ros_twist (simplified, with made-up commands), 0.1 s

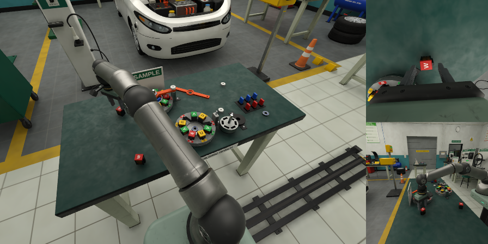R 735 186 71, 0 0 -100, 76 65 0, 58. Camera 4 119 671, 60 -26 -75, -40 -91 0

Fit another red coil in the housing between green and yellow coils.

twist: {linear: {x: -0.001, y: 0.001, z: -0.073}, angular: {x: 0.00, y: 0.00, z: 0.00}}
gripper: {position: 0.058}
